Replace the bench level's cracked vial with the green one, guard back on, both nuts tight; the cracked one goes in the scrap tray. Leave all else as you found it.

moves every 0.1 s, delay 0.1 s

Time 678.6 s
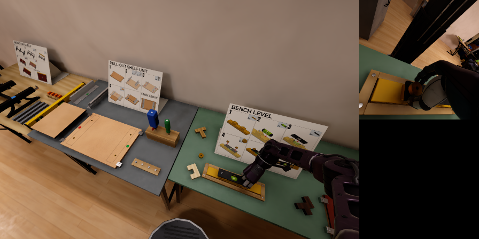C550 R581675303499600501443500418033t513516604i520562605m505563605r492534555l482533550e593584280

R499499500499434499500
R499499500500434499500
R499499500500434499500
R499499500500434499500
R499499499500434499500t500505500i500495500m500495500
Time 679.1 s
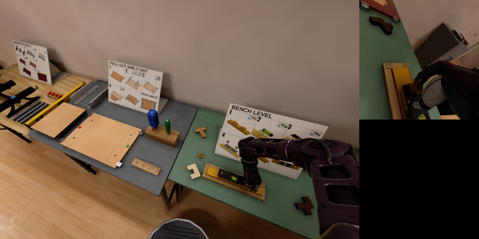C550 R582675303500600500550500413033t513516604i520562605m505563605r492534555l482533550e587579288

R499499499500435500500e498486508
R498499499500449500500i500495500
R498499500500473500500t500504500i500495500m500495500
Rt500504500i500499500
Rt500502500i500498500m501500500
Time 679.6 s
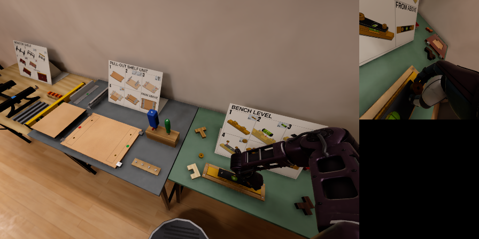C550 R582675304500600500597500477023t513521604i520557606m505557605r492534555l482533550e587574290

Rt500507498i500495498m500497498r500500499
R498500500500504500500t501515495i499490497m500493497r500500497l500500498
R499500500500525500500t502521493i499488496m499489496
R499500500500548500500t501516495i499490497m500491497
R499500499500562500500t502513496i498492498r500500498l501500498
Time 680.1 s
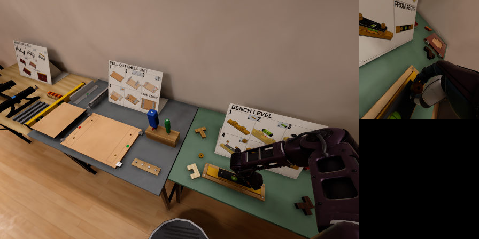C550 R582675304500600500590500456019t512524604i520555605m505557605r492534553l482533548e587576289

R498499499500564500500t503515495i498491497r500500498
R498499499500564500500t503518494i498490497m499489496r500500498l501500498
R498500499500565500500i498489497r500500498l500500498
R497500499500565500500r500500498
R497499499501564500500r500500498l500500498
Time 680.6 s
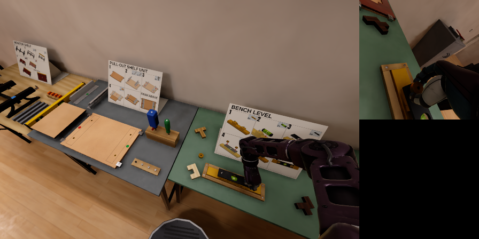C550 R582675303501600500511500401019t514524604i520556605m505557605r492534550l483533546e588582285

R497500499501564500500
R497500500501564501500e523500474
R497499500501565501500t499520493m500492497r499501499l500501499
R497499500501565500500
R497500501500565500500
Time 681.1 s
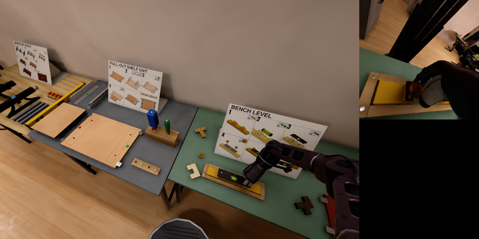C550 R582675303501600500410501456019t515523604i520555605m505555605r492534548l482534544e601583270

R497500501501564501500
R497499501501564501500
R497499502501564500500r500501499l500501499
R497500502501565500500
R498499502501564500500
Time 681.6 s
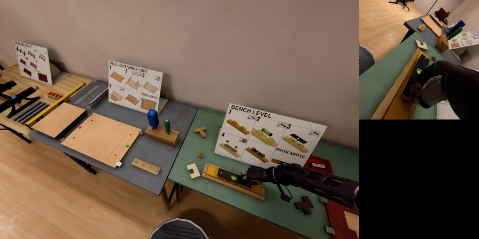C550 R581675304500600499422501562019t513522604i520554605m505555604r491535547l482535543e611578253

R498499502501565500500
R498499503500565500500
R499500502500564500500
R499500501500564499500i499493498r500501500
R499500501500565499500
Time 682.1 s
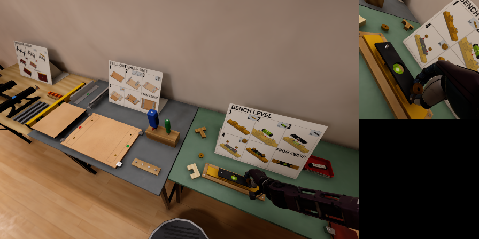C550 R582675304499600500523500597019t511523604i520553605m505555605r492535547l482535543e610582252

R499500500500560499500t502516495i499494498m500494498e481525518
R499500500500539499500t501505499i500498499m500498499
R499500500500516499500t500498500i500501500m500501500r500499500
R499500499500503499500t500497500i500502500m500502500
hold
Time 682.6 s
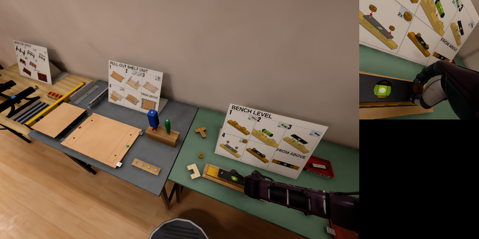C550 R582675303500600500579500561021t511522604i520554605m505557605r492536547l482535543e605589256

hold
R498499500500495500500t500496500i499505500m500503500r500500501l500500501
R498499501500475500500t501496500i499506500m500503500r500499503l500499503
R499499501500452500500i500506500m500503500l501497503
R499500500500438500500i500502500r500499505l500499503e519474483
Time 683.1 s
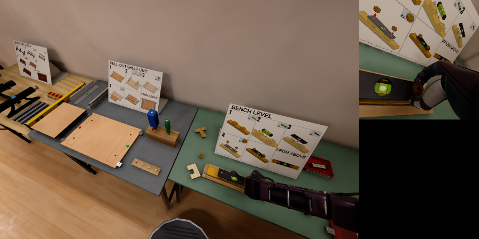C550 R582675304500600500572500570030t511518604i519560605m505560605r492535548l482535544e606588255

R499499499500435500500
R499499499500434500500l500500502
R499499499500433500500r500500502
R499499499500434501500r500500502
R500499499499435501500l500500501
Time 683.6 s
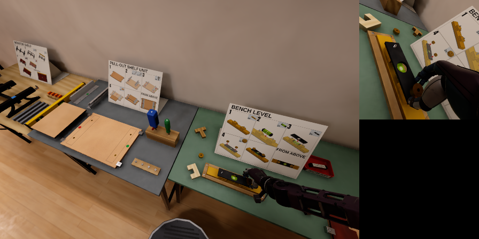C550 R581675304501600500471500596033t512516604i519562605m505562605r492534553l482533547e612578250

R500500499499435500500r500500502l500500501e491509517
R500499500500434500500l500500501
R500500499499434500500l500500501
R499499500499435500500l500500501
R499499500500434499500
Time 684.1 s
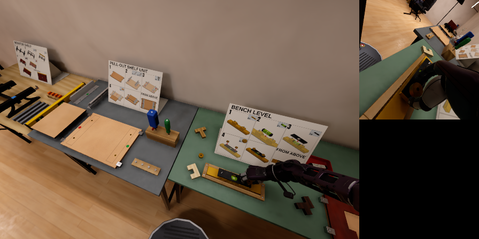C550 R581675304500600501400500504033t512516604i519562605m505562605r492534556l482533549e605583264

R499499500500435499500l501500501
R499499500499435499500
R499499500499434499500e470499537
R499499500499434499500e473492535
R499499501499434499500
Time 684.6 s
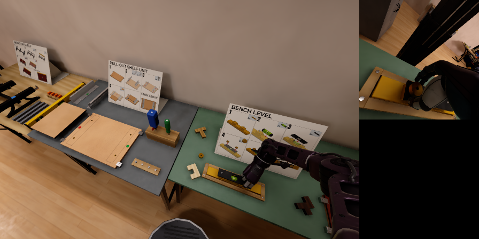C550 R581675303500600501453500412033t512516604i519562605m505562605r492534556l482533550e591583282

R499499500500434499500
R499498500500434499500
R500498499500434499500
R499499500499434499500t501504500i500495500m501495500
R499500500499435500500
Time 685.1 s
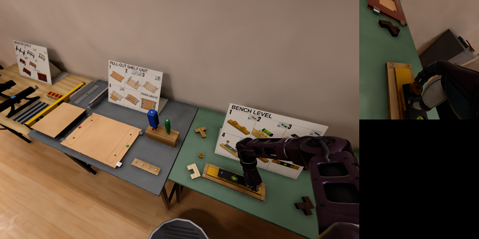C550 R582675303500600500550500413033t512516604i519562605m505562605r492534556l482533550e587578288

R498500500500439500500t501504500e502491502
R498499499500460500500t500504500i500495500m500498500
R498499500501484500500i501500500m500501500
Rt500503501m500501500
Rt500503501
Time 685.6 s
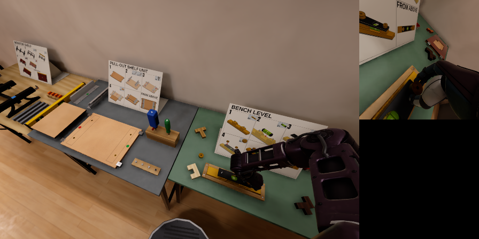C550 R582675303500600500597500477024t513521604i520558606m506558605r492534556l482533550e587575290

Rt500502499i499496499m500497499
R499499500500514500500t501510497i499492498m500493498r500500498l500500499
R500499499500537500500t502517494i498488497m499489496l500500498
R499500499500556500500t502518494m499489496r500500497
R498499499500564500500t502519493m499489496l501500498
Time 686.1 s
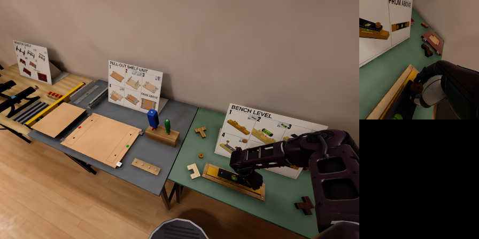C550 R582675304500600500585500448020t512524604i520556605m505558605r492534554l482533549e587577289

R498499499500565500500r500500498l501500498
R498499499500565500500i498489497r500500498e504511491
R498499498500565500500r500500498l500500498e506507491
R497499499500564500500
R497499499500564501500r500500498l500500498
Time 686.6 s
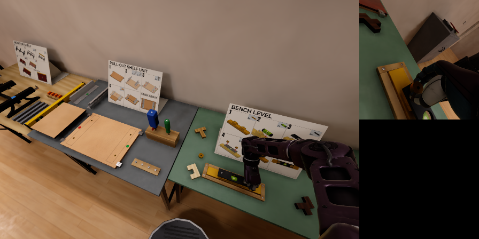C550 R582675303501600500500500400020t513524604i520556605m505557605r492534551l483533546e588582285

R497499499501564501500
R497499499501565500500
R497499499501565500500t499519493m500492497r500501498l500501499
R497499500501565500500
R497499500501564501500e528490460
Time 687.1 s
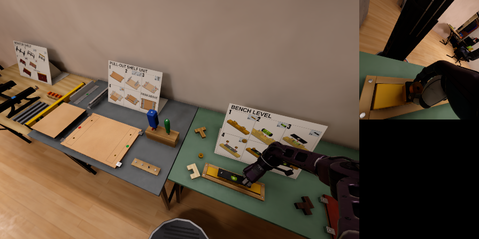C550 R581675303501600500410501457020t514523604i520555605m505556605r492534549l482533544e599583272

R497499501501564501500
R497499501500564501500t500521493i499492497r499501499l500501499
R498499501500565500500
R498499501501564500500
R498499502501564500500
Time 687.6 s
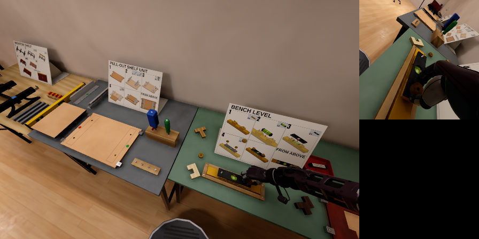C550 R581675304500600499430501571020t511522604i520554605m505556605r491535547l482535543e611577253

R498499502501564500500
R499499501500564499500
R499499501500565499500
R499499501500565499500e486524512
R499499501501564499500
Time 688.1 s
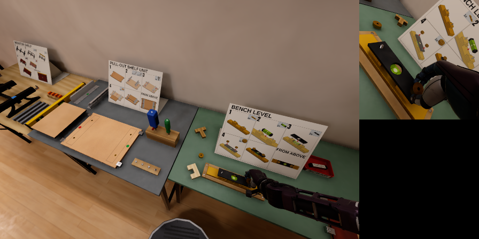C550 R581675304500600499523501597020t510523604i520554604m505556605r491535547l482535543e610582250

R499499500501550499500t502510497i499496499m500495498e483519520
R499499500500527499500t500499500i500499500m500499500
Rt500497500i500501500m500501500
Rm500501500
hold
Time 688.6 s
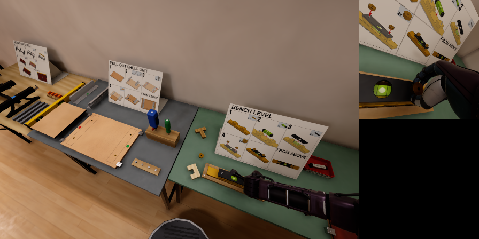C550 R582675303500600500580500561024t510521604i521556605m505558605r491535547l482535543e605590256

R498500500
R498500500500487500500t500497500i500504500m500504500
R499500501500463500500
R499499500500443500500t500496500e518476483
R499499499500435500500t501498500m500501500r500500501l500499501
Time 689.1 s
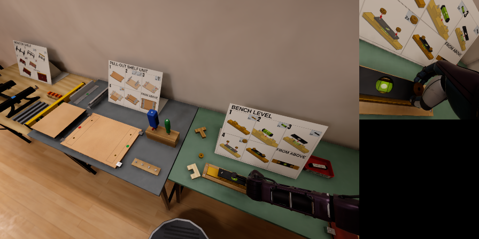C550 R582675304500600500565500576029t510519604i521560605m505561605r491535547l482535543e607587254

R499499499500434500500t502498501i499501500r500499505l500498504
R499499499500435500500l500499504
R499499500500434501500m501500500
R500499500500434501500t501500500l500500501
R500500499500435500500r500500502l500500501e494504516
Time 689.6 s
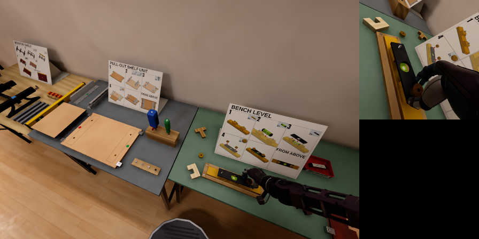C550 R581675304500600500450500587033t512516605i520561605m505562605r491534552l482534547e612577252

R500500499500434500500i500501500l500500501
R500500498499435499500
R500499500499435500500r500500502l501500501
R499499501499435500500
R499499501499435500500l500500501
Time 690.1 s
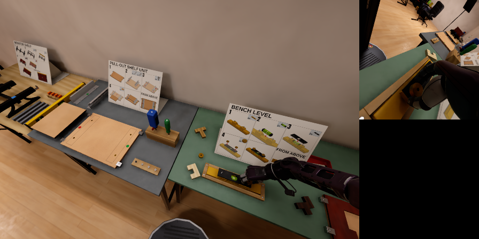C550 R581675303500600501400500493033t512516604i520562605m506562605r491534554l482534548e603582267

R499499500499434499500l500500501
R499499499499434499500
R499499500500434499500
R499499501500435499500
R499499500500434499500e482491523
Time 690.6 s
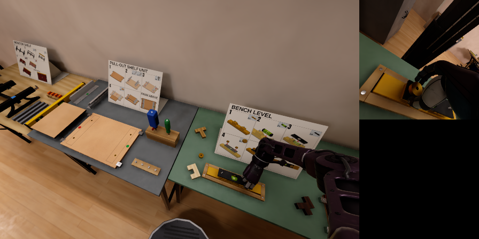C550 R582675303499600501463500407033t512516604i520562605m506562605r491534555l482534549e591584282

R499499500500434499500
R499499500500434499500
R499499500500435499500
R499499500499435499500t500505500i500496500m500495500l501499501
R499500500500435499500
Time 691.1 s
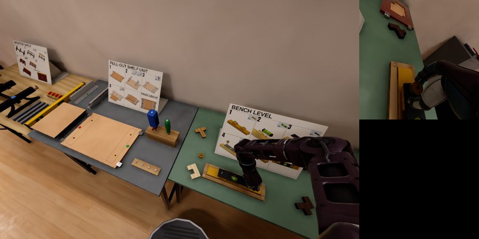C550 R582675303500600500560500420033t512516604i520562605m506562605r491534555l482534549e587579288

R498500499500448500500m500495500
R497499499500473500500t500504500i500496500m500495500
Rt500504500i500496500m500499500
Rt500502500i500501500
Rt501507498i500498499m500495498r500500499l500500499
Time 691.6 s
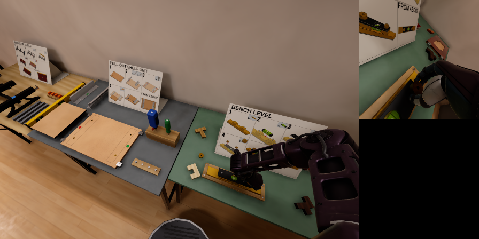C550 R582675303500600500597500477023t512522605i520558605m506557606r491534555l482533550e587575290

R499500500500504500500t502514496i499494499m499491497r500500497l500500498
R500500500500525500500i499492499e498503500
R500499500500548500500t502514495i499492498m500490496l501500498
R499500500500562500500t502516495i499492498r500500498l501500498
R499500500500565500500t503518494i499491497m500490496r500500498
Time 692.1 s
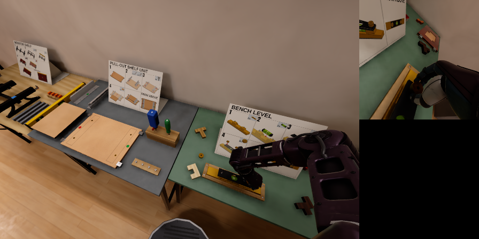C550 R582676304500600500585500448020t512524604i520557605m505556605r492534553l482533548e586577290

R499499500500566500500t503519494r500500498l500500498
R499499499500566500500r500500498l500500498
R498499499500565500500r500500498
R498499499501565500500
R498499499501565500500t502519493r500501498l500501498
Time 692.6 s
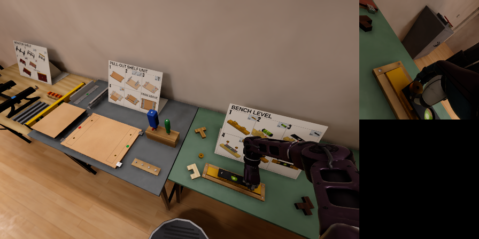C550 R582676303500600500489500401019t513524604i520557605m505556605r492534550l482533545e589583284

R498499498501564500500
R498500499500564501500e527497467
R498499499500564501500
R497499499501565500500r500501499l500501500
R497499499501565500500
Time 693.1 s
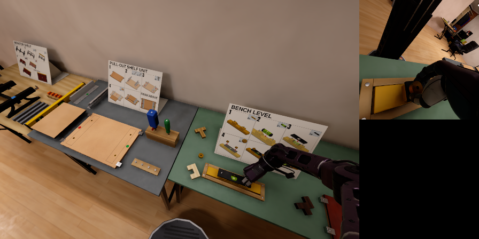C550 R582675304500600499406500467019t513524604i520556605m505554605r492535548l482534543e600584270

R497499499501564500500
R497499499501564500500
R496499500501564500500
R496499500501565501500
R496499501501565501500e503499490
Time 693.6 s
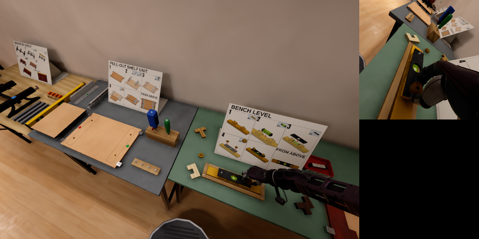C550 R582676304501600499429501570019t512523604i520555604m505554605r492535547l482535543e611578253

R496499501501564500500e498509495
R497499501500564499500t504522492i499494498m500493497r500501499l500501499e493517501
R497499501500565499500
R497499501500564499500e484524516
R497499501500560499500
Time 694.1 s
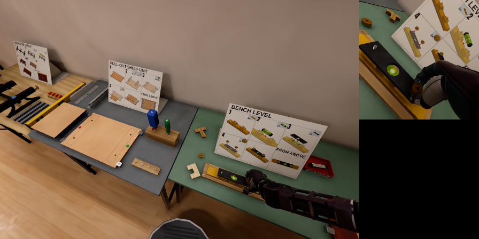C550 R582676304499600500544500590019t510523604i520555604m505555605r492536547l482536542e608585253

R497499501500540499500t506520493i498493498
hold
Rt509519494m499490497
hold
Rt510520493m499490496
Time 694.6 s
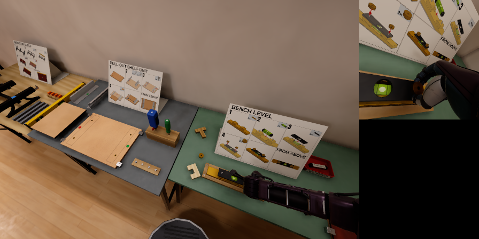C550 R582676303500600500579500561019t508524603i520555604m506556605r492536547l482536542e605590256

Rt505510498i499496499m500495498
Rt499500500i500499500m501500500
Rt499498500i500502500m500502500
Rt500498500i500503500m500503500
hold
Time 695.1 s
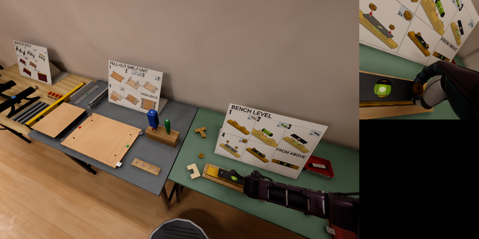C550 R581675304500600500579500561022t507522604i520556605m506557605r492536547l482536542e604590256

hold
R499495500500499500500t502492500i500506500m500506500r500499501l500498502
R498486501500497500500t503492501m500506500r500498505l500499502
R489481508500492500500t504493501i500505501r500499504l500499504
R474483519500485500500i500503501r500499503l500499503
R462489529500481500500r500498503l501499505e489501523
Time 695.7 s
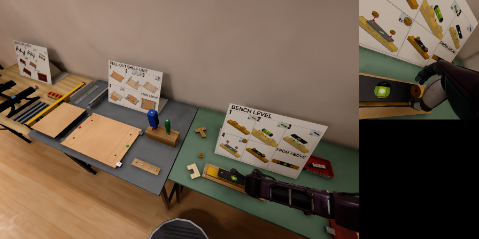C550 R579670306500600500574500567039t511514604i520564605m505565605r492535551l481534545e605587258

R455494534500479500500r500498503
R454498535500479500500t501500500l501499502
R453499535500479500500l500500501
R453499535500479500500r500501501l500500501e476505531
R453499535500479500500l500500501e474502532
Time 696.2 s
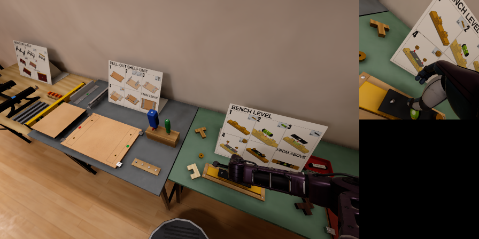C550 R557668322500600500546500589040t512513605i520565606m505565605r492533554l482533549e595591272

R453500535501479500500e472501531
R454502535501479500500r500500501
R459506531500479500500
R467511524500479500500
R478514515500479501500
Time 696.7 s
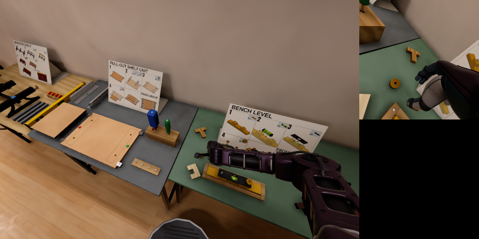C550 R536670339501600499511501599040t513513605i520565606m505565605r492533555l482533550e581592285

R488515507501479501500
R496511502501484500500
R499506500500491500500
R499501499
hold
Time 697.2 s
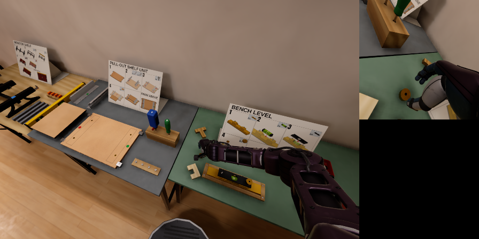C550 R531676342500600500485500599040t513513605i520565606m505565605r492533555l482533550e579592286

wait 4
R499500499
hold
hold
hold
R499512499e494506500
R499524499e487513498
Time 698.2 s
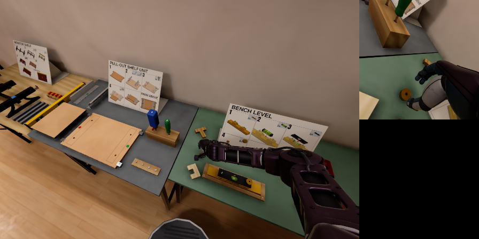C550 R531676342500600500485500599040t513513605i520565606m505565605r492533555l482533550e578593286

R499527499e485516497
R499520500t500506500i500493500m500494500e488513497
R499514500t500512500i500487500m500488500e492509498
R499510499t500512500m500488500e494506498
R499506499t500506499i500497499m500497499
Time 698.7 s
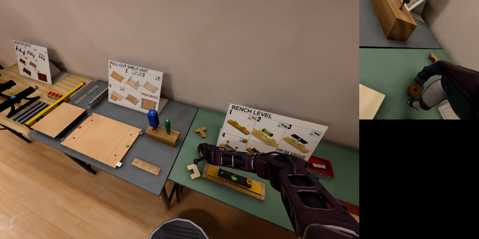C550 R531686342500600499485501599030t513518605i520560606m505560605r492533555l482533550e573598285

R499504499t501513496i499494498m500495498r500501498l500500498
Rt502521493i498491497m499491496r500500497
Rt502521493i499490497m499490496l501500498
Rt502521493i499490497m499489496r500500498l501501498
Ri499490497r500500498
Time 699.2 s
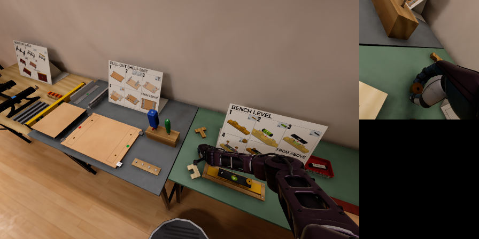C550 R531688342500600500485500599019t513524604i520554605m505556604r492533552l483533548e572599285

Rr500500498l500500498
R500497499500497500500r500500498l500500498
R500491499500491500500
R501479499500479500500t501521493r499500498l500500498
R502465496500463500500
R510459486500452500500
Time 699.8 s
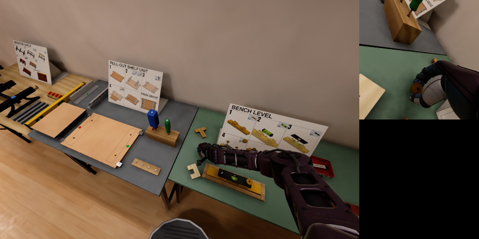C550 R532683342500600500466500594019t513524604i520554605m504556605r492533549l482534545e575595286

R521461472500448500500r500501499l500501499
R532472459500447500500
R537485452499447500500e518466500
R537495451499447500500e515486494
R534499454498446499500r500501499l500501499e513498490
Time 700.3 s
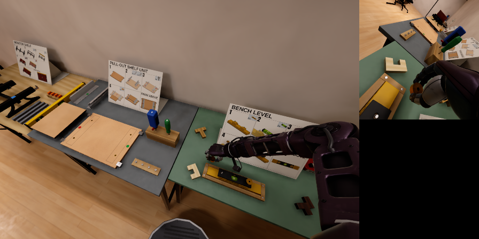C550 R544669326500600502405499532019t512524604i520554605m504556605r492534548l482534544e587570291

R524500466499446499500e504509495
R512501482499444499500e491517502
R503502495499443499500e479523508
R500502499499443498500e473524511
R500502500499443498500
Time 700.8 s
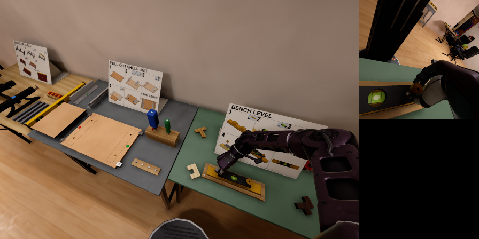C550 R552670315499600501419500442019t512524604i520554605m504556605r492535547l482535543e587575290

R500501499500443499500
R499501499500443499500
R499501500500442499500
R498501500500442499500
R498501500500442499500
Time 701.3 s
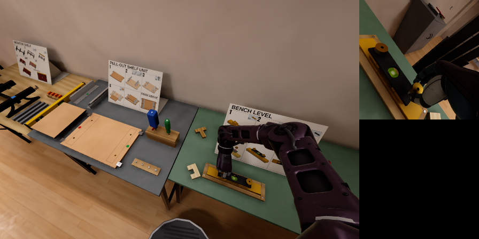C550 R553671314500600500503500400019t512524604i520554605m504556605r492535547l482535543e571579297

R498501500500442499500
R499501499500443500500
R499501499500442500500e491492506
R499501499500443500500e499496502
R498500500500455499500
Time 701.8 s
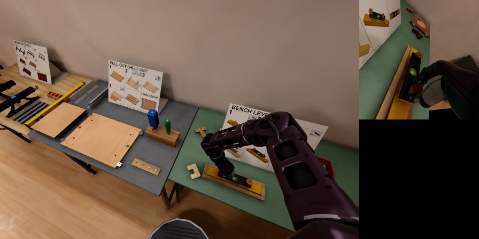C550 R553672314500600500590500457019t512524604i520554605m504556605r492535547l482535543e563574302

R498500499500476500500
hold
hold
hold
R499500501
R499501502
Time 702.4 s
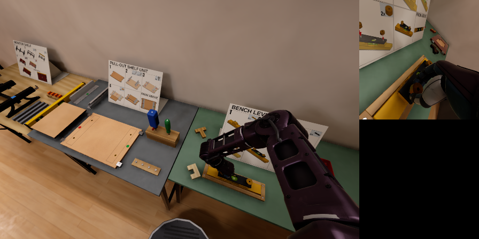C550 R553672314500600500597500477019t512524604i520554605m504556605r492535547l482535543e563574302

R499503502
R499503501
R499503500
R499503499
hold
